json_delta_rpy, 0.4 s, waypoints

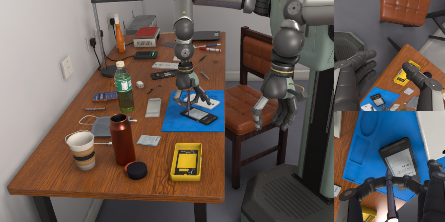R 489 -178 58, 0 6 -100, -100 -2 0, 5, tips 0 -13 129, 23 81 144, 0 10 131, -23 81 144. L 472 291 216, 18 0 -98, 98 -2 18, 52, tips 0 36 145, 23 -34 146, 0 -34 146, -23 -34 146. Base. Camera 1056 971 770, -33 -80 -49, -90 42 -8

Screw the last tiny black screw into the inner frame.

{"right": {"position": {"x": 0.6, "y": 3.8, "z": -1.7}, "rotation": {"roll": -0.2, "pitch": 0.3, "yaw": -55.5}, "grip": 0.00, "thumb": {"thumb_x": 0.0, "thumb_y": 21.2, "thumb_z": -16.6}, "index": {"index_x": 0.0, "index_y": 0.9, "index_z": -0.6}, "middle": {"middle_x": 0.0, "middle_y": -32.8, "middle_z": -32.4}, "ring": {"ring_x": 0.0, "ring_y": 0.6, "ring_z": -0.4}}, "left": {"position": {"x": 0.2, "y": 0.1, "z": -0.2}, "grip": 0.41, "thumb": {"thumb_x": 0.0, "thumb_y": 0.1, "thumb_z": -0.1}, "index": {"index_x": 0.0, "index_y": -0.1, "index_z": -0.1}, "middle": {"middle_x": 0.0, "middle_y": 0.2, "middle_z": 0.1}, "ring": {"ring_x": 0.0, "ring_y": 0.2, "ring_z": 0.5}}, "base": {"forward": 0.1, "left": 0.0, "turn_left": 0.0}}
